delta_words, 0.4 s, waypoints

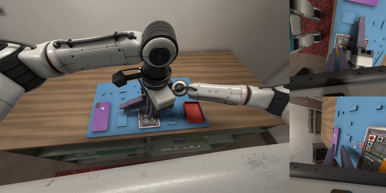R -95 445 255, -90 43 -8, 43 90 3, 20. L 25 366 191, 0 100 0, -40 0 92, 10. Base. Head -8 54. Camera 501, 0 81 58, 100 0 0

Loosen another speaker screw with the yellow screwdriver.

R right 0 tipaway 0 L down 1 tipaway 0 close 10 B500500500 E500500
